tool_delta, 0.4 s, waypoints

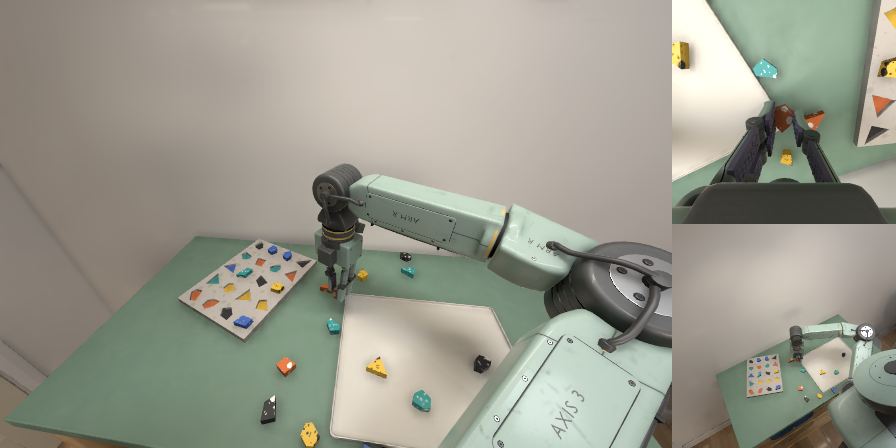R 6 422 393, 0 100 0, -80 0 61, 22. Base. Camera 492, 0 54 84, 100 0 0

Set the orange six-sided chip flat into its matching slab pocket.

R593621499499500531493 B500500500
